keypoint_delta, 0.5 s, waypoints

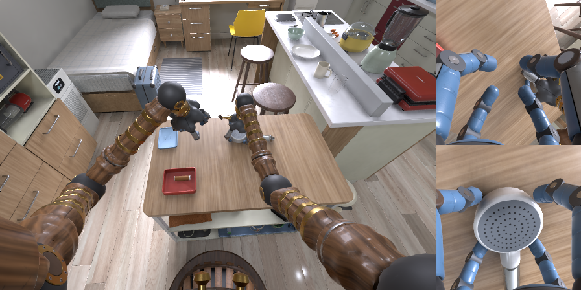R 122 833 708, 1 99 16, 82 -10 56, 99, tips 0 -61 179, 60 -3 179, 2 58 178, -57 0 178. L -105 601 561, 10 90 43, -33 -37 87, 51, tips 0 35 179, 35 0 179, 0 -35 178, -35 0 179. Base. Head 2 53. Camera 860, 0 80 60, 100 0 0

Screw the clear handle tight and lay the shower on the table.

R501455495482501494517497513t500491501i509502500m498512501r487500501 L500500500t500499500i500500500m500500500r500501500 B500500500 E500499
